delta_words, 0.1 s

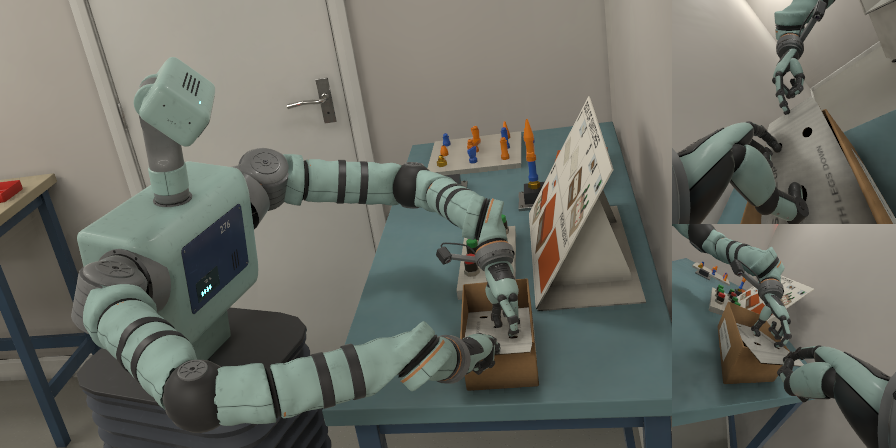R 71 739 1051, 7 93 37, 81 -27 53, 0, tips 27 65 80, 24 92 102, 5 33 53. L 134 752 1174, -7 96 -26, -21 24 95, 30, tips 13 -11 92, 13 -69 92, 6 -38 53. Base. Camera 823, -8 39 92, 98 19 0

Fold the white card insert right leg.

R down 12 away 1 tipaway 0t500500500i499500500m500500500 L right 0 tipaway 0 close 15t500493499i501510498m500500500 B500500500
